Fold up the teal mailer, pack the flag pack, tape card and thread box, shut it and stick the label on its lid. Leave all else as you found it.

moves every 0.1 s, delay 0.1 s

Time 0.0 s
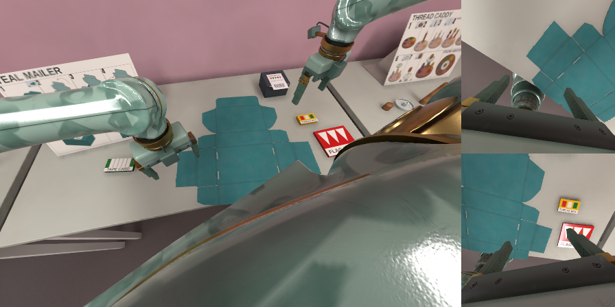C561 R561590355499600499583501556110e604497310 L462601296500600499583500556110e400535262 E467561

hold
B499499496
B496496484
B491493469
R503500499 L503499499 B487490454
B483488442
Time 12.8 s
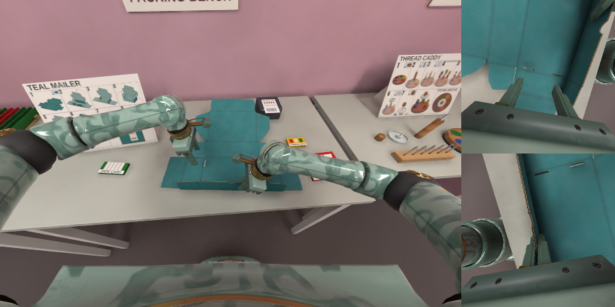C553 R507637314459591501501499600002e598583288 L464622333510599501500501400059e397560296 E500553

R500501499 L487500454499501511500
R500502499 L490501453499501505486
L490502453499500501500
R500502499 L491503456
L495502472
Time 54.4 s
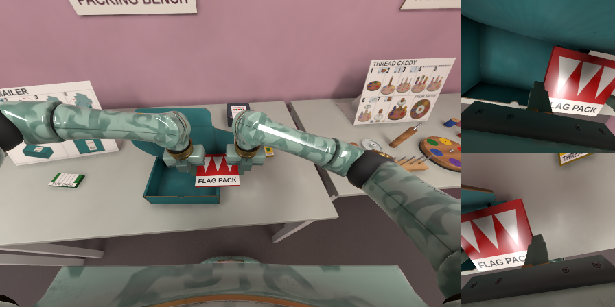C553 R501622321493600499600507503000e574579301 L461622320508600501600492503000e392546295 E500553

R443499498501502502500e449502505 L451500501499502499500
R443504497e448505499 L452504499
R447511496e452507494 L456510497500501499500
R466521497500500503500 L474522496
R486531498 L494532498
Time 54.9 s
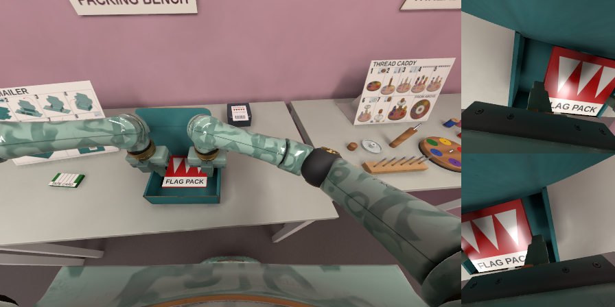C553 R477627320494600500600506501000e551581301 L437627320508600500600492501000e378547280 E500553

R496536499 L504536499
R497535499 L505535499
R496529498 L504529498
R496521498 L504520498
R497510498 L505510499
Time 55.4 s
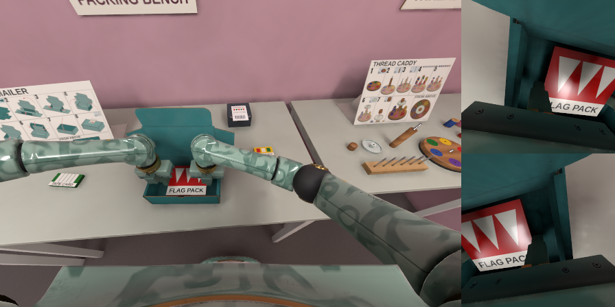C553 R477644320493600500600507501000e549588295 L437644319507600500600493501000e381556282 E500553

hold
hold
hold
R504500498 L498499499
R510496498 L492494499
R510476500 L491475499
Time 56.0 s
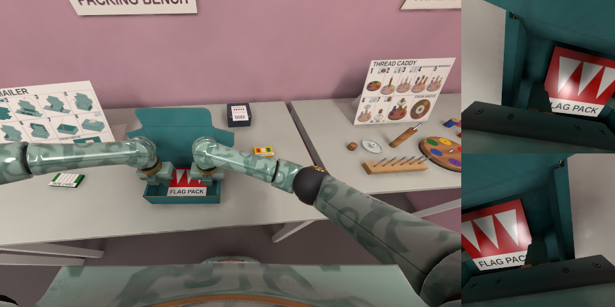C553 R478645319492600500600508501000e552589294 L436644319508600500600492501000e379556280 E500553

R504456500 L496455499
R501447499 L498446500
R504449500500499499540 L495449498499498500540
R518468501500490499540 L479468493499491500540
R532488501500480499540e527498502 L460489487499483501540
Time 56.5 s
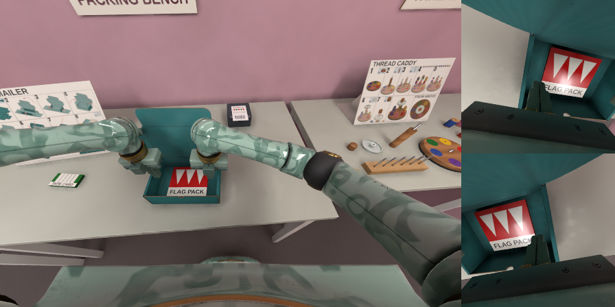C553 R481622319491600501600509504030e557579302 L432622319509600501600491504031e373545273 E500553

R538498502500475498540e532505496 L450498486499479501540
R539500502501475498530 L448499489499478501535
R540500502501475498500 L447500492498477501500
R540500503500475498500 L447500494498477501500
R538500509500475498500 L447500497499477502500
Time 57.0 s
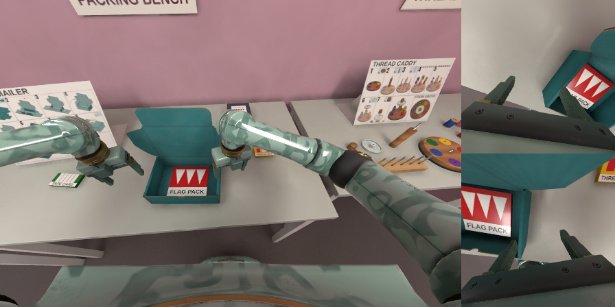C553 R501621321493600499588506547085e575580300 L405621313507600501590493543090e364543253 E500553

R535500515501475499500e522504492 L447500498499478502500
R535500518501475499500e518504492 L447500500499478501500
R534500519501475498500e516502493 L447499502499477501500
R531499524501475498500e510500496 L447499504499477502500
R528500529501476498500 L448500505499478502500
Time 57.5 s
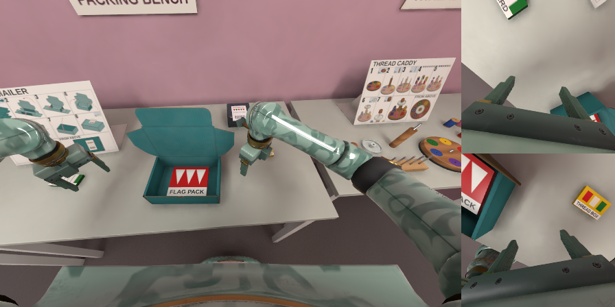C553 R520621330496600498557504582085e584582296 L376621313504600501564496577090e362542245 E500553

R525500532501478498500 L448500507499478502500
R522499534501478499500 L448500509499478502500
R518499536501477499500 L449499510499478502500
R515499538502476498500 L450499512500478502500e505500523
R513499538502475498500 L451500516500479502500
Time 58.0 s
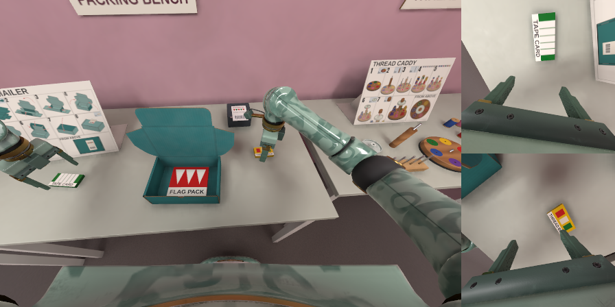C553 R532621349498600498517502599085e581580299 L348621317502600500527499596090e364543252 E500553

R511503536502476499500 L454503518499481502500
R506523522502485499500 L473524512499489501500
R502540508 L492540505500496501500
R500530500 L499531500
R499510499 L501511500
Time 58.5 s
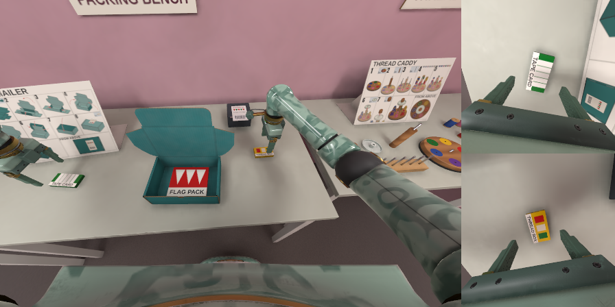C553 R536633361500600499489501599085e574582299 L332632322501600499504501600090e370551267 E500553

hold
hold
hold
hold
L501519501
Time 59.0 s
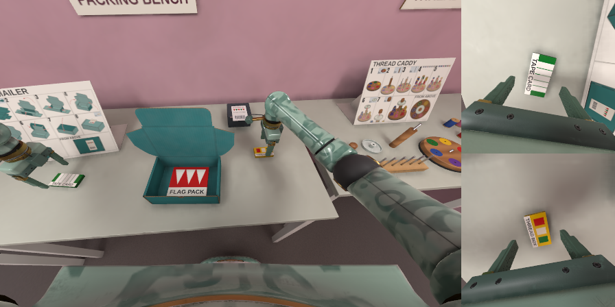C553 R535633361500600500489500599085e574582299 L332633323500600500505500600090e370551267 E500553

L501535502
L500532501
L500518500
L500507499
hold
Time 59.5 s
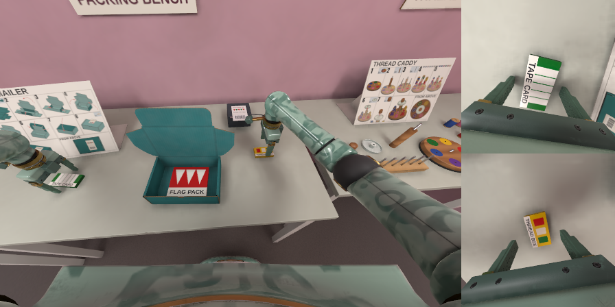C553 R535633361500600500490500599085e574582299 L332646323500600500505500600090e376561274 E500553

hold
L500500500500500500460
L500499500500500500460
L500499500500500500470
hold
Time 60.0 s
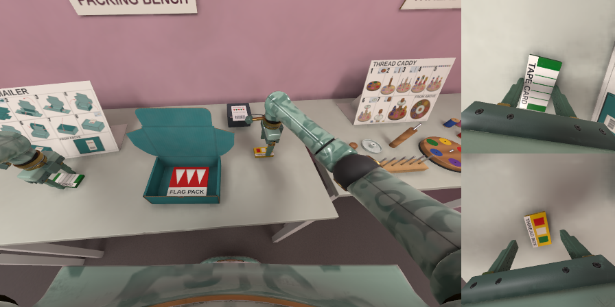C553 R535633361500600500490500599085e574582299 L332646323500600500505500600054e377561274 E500553

L500496500
L500476500500500500493
L500454499500500500504
L500443498e479462477
L501447498e486469481
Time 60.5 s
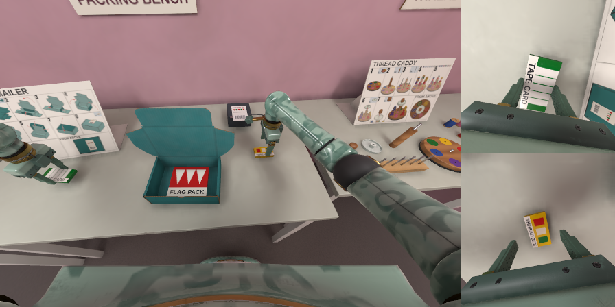C553 R535633361500600500490500599085e574582299 L332630323500600500505500600054e370549267 E500553

L501467499
hold
L500499500
hold
L503499498500502500500
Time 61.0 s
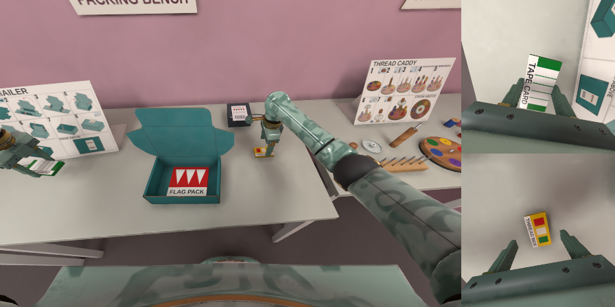C553 R535633361500600500490500599085e574582299 L332621323500600500505500600054e368545264 E500553

L521499491500507500500
L541499484501513500500
L551499481501517500500
L554499483500518499500
L555500486499517499500
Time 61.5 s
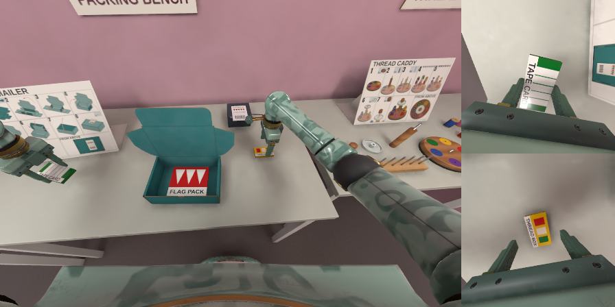C553 R535633361500600500490500599085e574582299 L353621316499600501529500596054e363542249 E500553

L554500488499517499500
L555499489500518499500
L555499490500519499500
L556500493499520500500
L556500496499521500500
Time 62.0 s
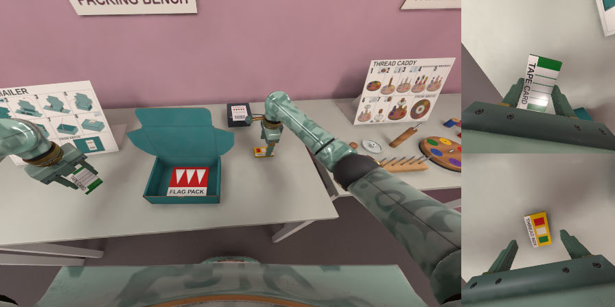C553 R535633361500600500490500599085e574582299 L382621311499600500559500581054e362542246 E500553

L556500499500523499500e504497521
L556499501500524499500e507498527
L555499503500525500500e511501534
L556500504499525500500
L555499506500525499500
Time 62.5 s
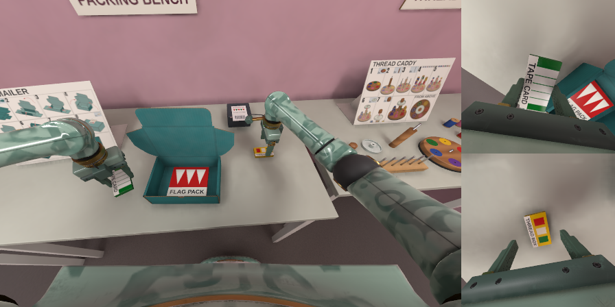C553 R535634361500600500490500599085e574582299 L413621313499600500589501546054e367543262 E500553

L555499507500524499500
L555499509500524499500
L554501511500523500500
L552506514500517500500
L548512515501510499500
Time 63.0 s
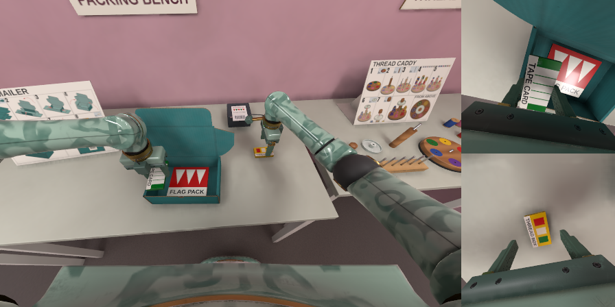C553 R535634361500600500490500599085e573582299 L441623319499600499600501506054e382545285 E500553

L530521510501505499500
L509528503e511513508
L499532500
L498531500
L499526500
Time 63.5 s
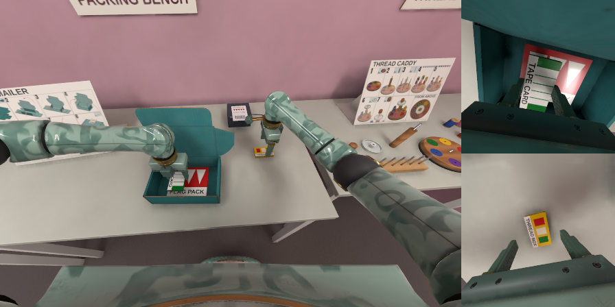C553 R535633361500600500490500599085e574582299 L449637321500600500600500502054e390553292 E500553

L500518499
L500509499
hold
hold
hold
L499500500500500500515
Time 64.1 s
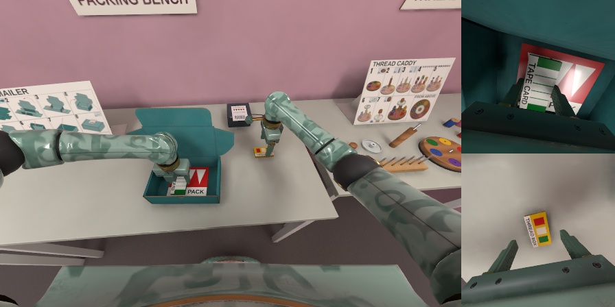C553 R535633361500600500490500599085e573582299 L449642321500600500600500502054e391556292 E500553

hold
hold
hold
R500510500 L500488499
R499528500 L500467499
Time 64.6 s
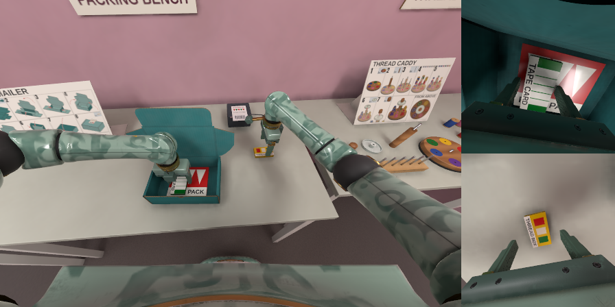C553 R535634361500600501490499599085e573583299 L449642321500600500600500502069e390555292 E500553

R499533499 L500453500
R500524499500499500500 L500450500
R500512500 L501461499
R500504500 L500481499
hold
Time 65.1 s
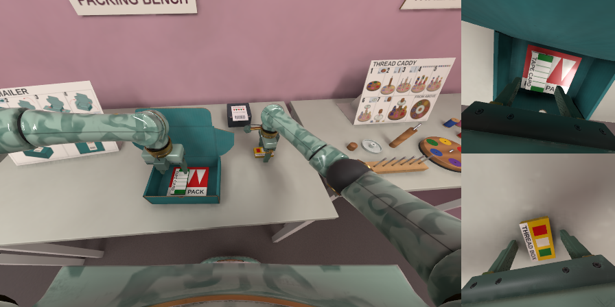C553 R535646361500600500489500599085e570585298 L449621321500600501600500502069e387544291 E500553

hold
R501499500500500500460
R501499500500500500460
R500499500500500500470
hold
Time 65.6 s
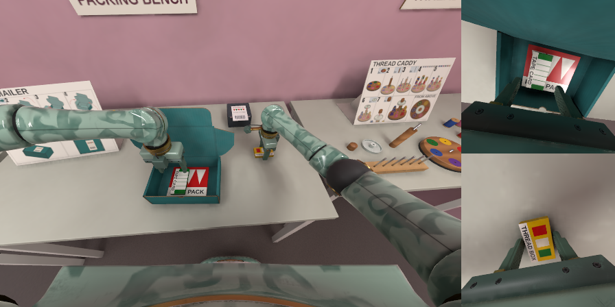C553 R535646361500600500489500599049e570585298 L449620321500600500600500502069e387544291 E500553

hold
R500499499500500500494
R500491499 L489499497500500500494
R500476499 L468499492
R499465499 L453500487500500500493
R499462499 L449500486
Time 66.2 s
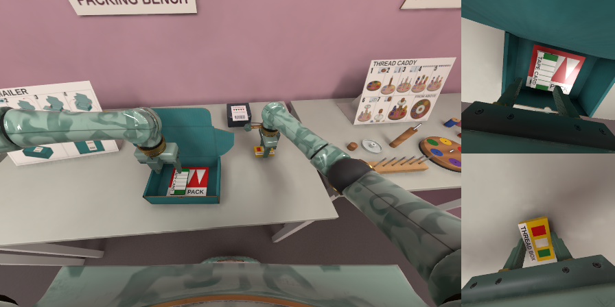C553 R535639361500600500489500599048e572583298 L440620319500600500600500502056e378544281 E500553

R500463499 L450500487500500500494
R501463500 L450500487
R500471500 L461500489
R500485500 L481500494
L496500499
